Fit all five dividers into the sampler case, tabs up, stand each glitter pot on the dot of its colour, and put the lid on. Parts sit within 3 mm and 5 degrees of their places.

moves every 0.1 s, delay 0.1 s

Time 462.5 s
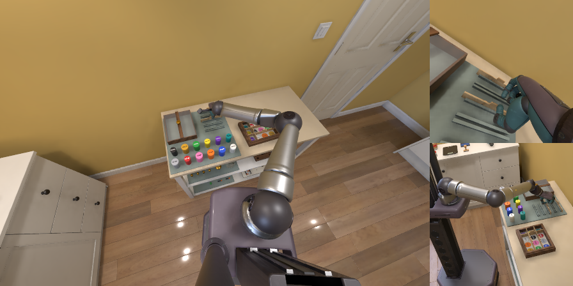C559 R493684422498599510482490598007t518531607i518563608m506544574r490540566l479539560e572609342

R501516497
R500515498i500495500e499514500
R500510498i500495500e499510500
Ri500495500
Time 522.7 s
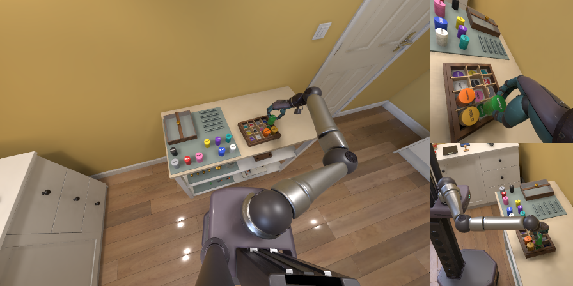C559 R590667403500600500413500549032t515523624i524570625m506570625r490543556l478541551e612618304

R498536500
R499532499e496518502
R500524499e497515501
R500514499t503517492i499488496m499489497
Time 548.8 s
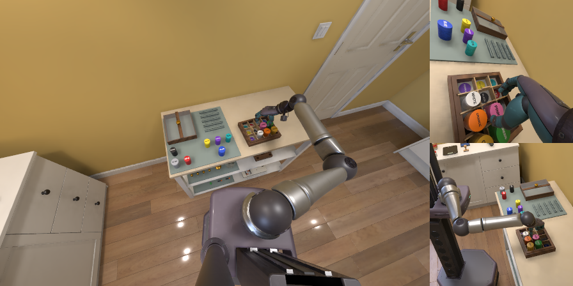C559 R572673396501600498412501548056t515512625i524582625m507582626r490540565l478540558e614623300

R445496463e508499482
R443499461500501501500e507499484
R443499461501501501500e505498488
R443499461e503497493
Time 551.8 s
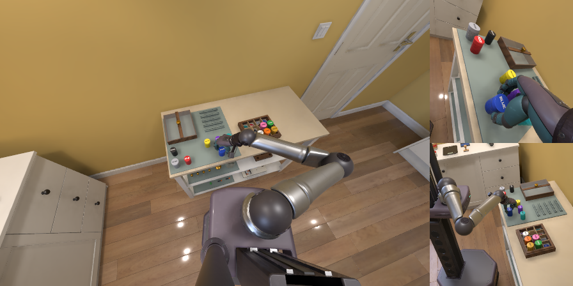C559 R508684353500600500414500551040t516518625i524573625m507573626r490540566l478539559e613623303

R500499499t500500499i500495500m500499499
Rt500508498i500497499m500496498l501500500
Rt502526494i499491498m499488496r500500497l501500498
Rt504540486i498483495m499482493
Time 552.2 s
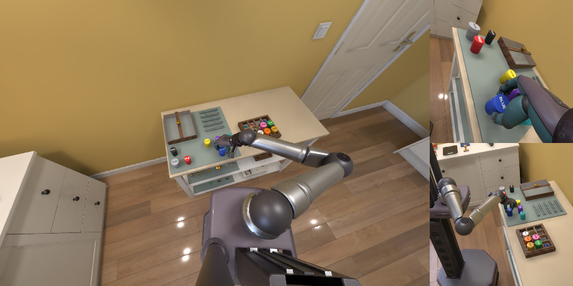C559 R508684353500600500414500551036t515519624i524570625m507571625r490540566l479539559e613623303

R500493499t505543483i497480494m499479492r500500497l501500497
R500483499i497478493m499477491r500500497
R500469500r500500497l501501498e502485501
R501455500r500500497l500500498e502477501
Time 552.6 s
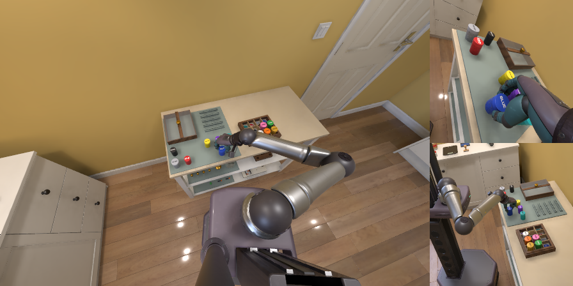C559 R508681353500600500414500551033t516522624i523571625m505570625r490540562l479539556e613622303

R509453507r500500497l500500498e505476496
R523460518e509480488
R537474529t503542483r500501497l500501498e508490484
R547486537e508501482
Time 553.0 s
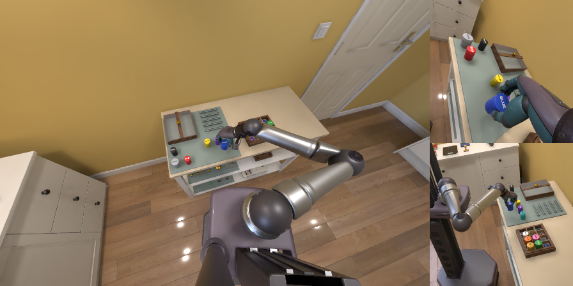C559 R513667357500600500414500551033t516522624i523570625m505570625r490540559l479540553e614614302

R551494540e507505484
R553499541499499500500t502542482r500501499l500501499e505510488
R553499542e502509494
R553499542e500510498
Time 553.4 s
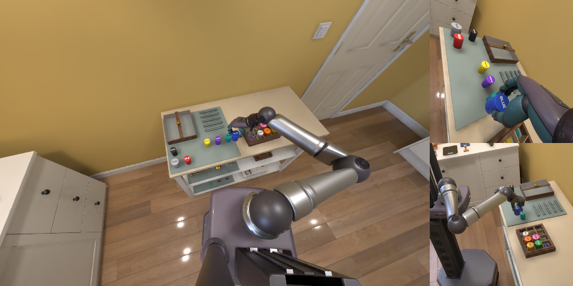C559 R529665370500600499414500551033t515522624i523570625m505570625r490541557l478541552e617615296

R553499542r500501499l500501499
R553499541
R553499541e495505510
R553499542e493505514
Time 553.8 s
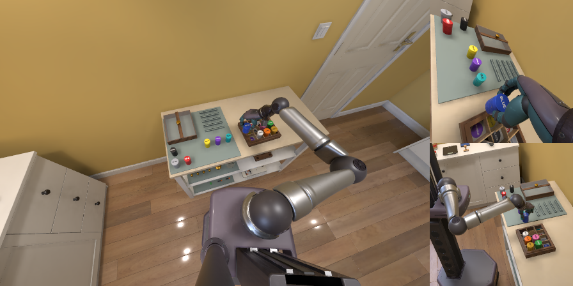C559 R548665384500600499414500550033t515522624i523570625m505570625r490542556l478542551e616618296

R552500542500499500500e490503520
R552500542e488501523
R552499541e485500528
R552499541
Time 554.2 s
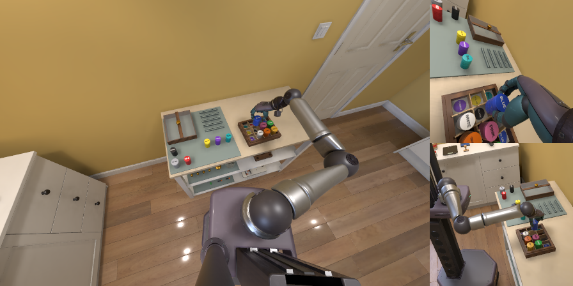C559 R565665399499600499413500550033t515522624i523570625m505570625r490542556l478542551e613619302

R548499538500499499500
R543499534
R532501525
R521504516
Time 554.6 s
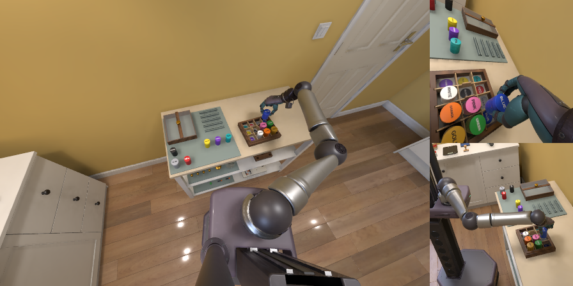C559 R582666411499600498413500549033t515522624i523570625m505570625r490542556l478542551e607618312

R510506507
R504506503
R501505500
hold
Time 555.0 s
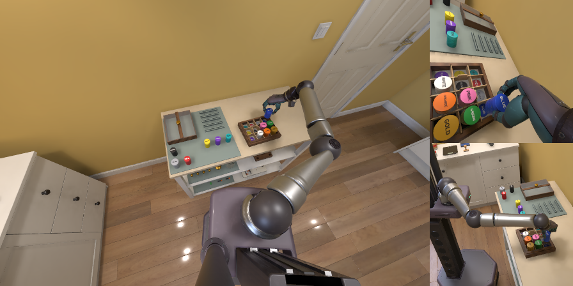C559 R586668414500600498413501549033t515522624i523570625m505570625r490542556l478542551e604618317

hold
R499500499t502541483r499501500
hold
hold
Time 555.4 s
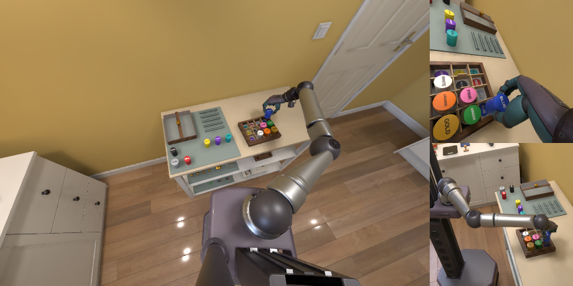C559 R586668414500600498413501549033t514522624i523570625m505570626r490543556l478542551e603618317

hold
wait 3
R498498499
hold
hold
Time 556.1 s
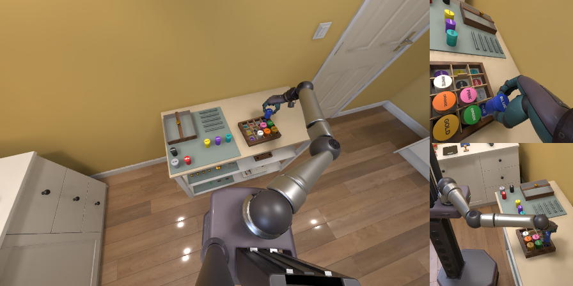C559 R586669414500600498413501549033t513522624i523570625m505570626r490543556l478542551e603618317

hold
R500511498501500501500
R500523498502500502500e499519496
R500534497
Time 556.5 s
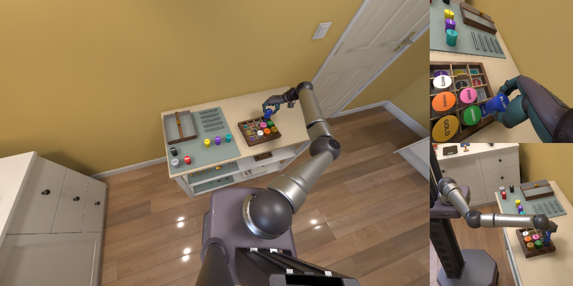C559 R585670414500600499413500549033t513522624i523570625m505570626r490543556l478542551e604618317

R500536498
R499532499501500500500
R499525499
R499514499
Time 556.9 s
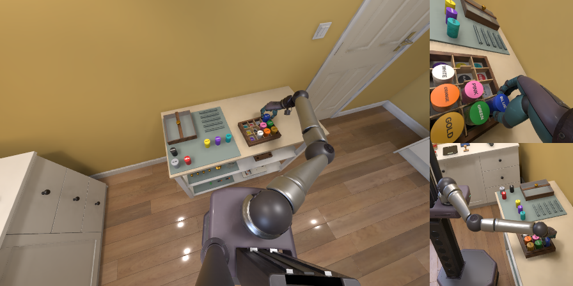C559 R585682414498600500413498549033t513522624i523570625m505570626r490543556l478542551e603626316

hold
Rt505542483
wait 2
Rt502522494i499488497m501488496
Rt499500500i500499500m500499500
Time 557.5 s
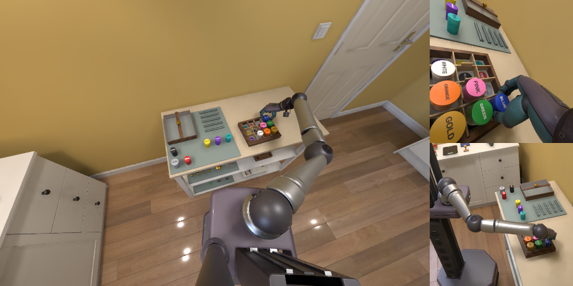C559 R585684414498600501413498549033t514522624i523570625m505570626r490543556l478542551e602627316

Rt500498500i500502500m500502500
Rt500497500i500504500m499504500
Rt501492500i500509500m500509500r500499502l500499501
Ri500509500r500500504l501497503
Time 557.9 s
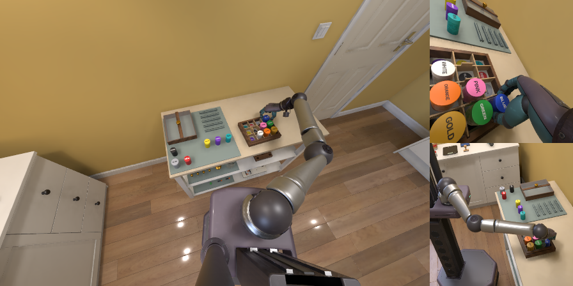C559 R585684414498600501413498549039t513519624i523573625m505573626r490543556l478542551e602627316

Rt501497500i500503500m501503500r500499504l500499504
Rt501501500m501499499r500498506l500500505
R499493500t501502500r500498505l501499504
R499482500t501502500r500499504l501499504
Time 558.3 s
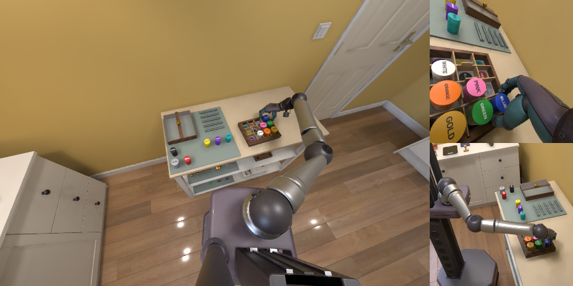C559 R585685414498600501413498549050t514513624i523579625m506579626r490541561l478540555e602627316

R495471497t500501500l501499503e505490497
R487462492m500501500r500500502
R473465485
R457477478
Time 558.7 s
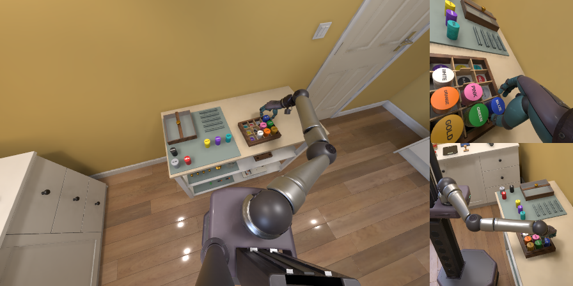C559 R584677413498600501413498549048t515515624i523578625m506578625r490540565l479539559e604624315

R446490472500501500500e515500479
R440497469e513503479
R438499468500501500500e510503483
R438499468e507499489
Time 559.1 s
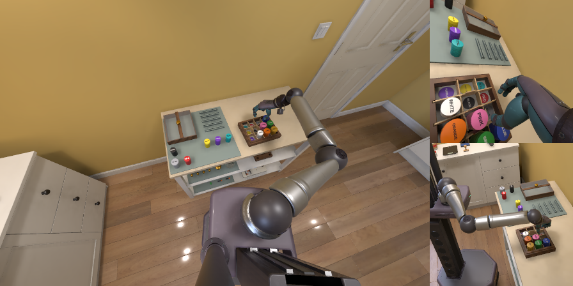C559 R568671406499600501413499549049t515515624i523578625m506579625r490540566l479539560e609622308

R438500468e505498492
R439499468e503496496
R439500467499501500500e500496501
R438499467e499493504
